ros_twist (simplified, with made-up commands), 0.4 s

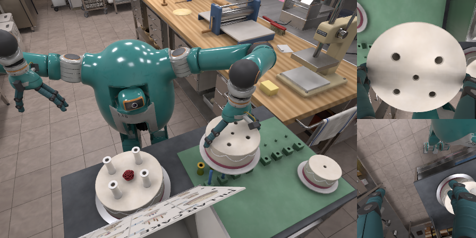R 261 -278 298, 0 0 -100, 0 100 0, 126, tips 0 -75 146, 12 74 147, -12 74 147. L 421 360 256, 1 2 -100, 33 -94 -2, 126, tips 0 92 134, 12 -92 135, -12 -92 135. Base. Camera 854 168 786, -71 4 -71, 8 100 -2

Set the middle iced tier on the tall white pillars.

right_twist: {linear: {x: 0.000, y: 0.000, z: 0.000}, angular: {x: 0.00, y: 0.00, z: 0.00}}
right_gripper: {position: 0.126}
right_thumb: {thumb_x: 0.000, thumb_y: 0.000, thumb_z: 0.000}
right_index: {index_x: 0.000, index_y: 0.000, index_z: 0.000}
right_middle: {middle_x: 0.000, middle_y: 0.000, middle_z: 0.000}
left_twist: {linear: {x: -0.104, y: -0.176, z: 0.033}, angular: {x: 0.00, y: 0.00, z: 0.00}}
left_gripper: {position: 0.126}
left_thumb: {thumb_x: 0.000, thumb_y: 0.000, thumb_z: 0.000}
left_index: {index_x: 0.000, index_y: 0.000, index_z: 0.000}
left_middle: {middle_x: 0.000, middle_y: 0.000, middle_z: 0.000}
cmd_vel: {linear: {x: 0.000, y: 0.000}, angular: {z: 0.000}}
